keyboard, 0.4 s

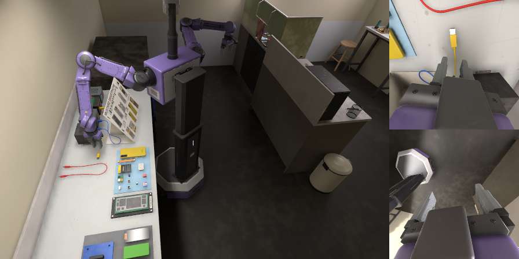R 305 829 1728, 0 100 0, 69 0 72, 94. L -557 1094 904, 0 100 0, -99 0 11, 32. Base. Camera 1154, 4 71 70, 100 -6 0

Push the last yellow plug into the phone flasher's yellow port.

L> d2 f7 s26 q11
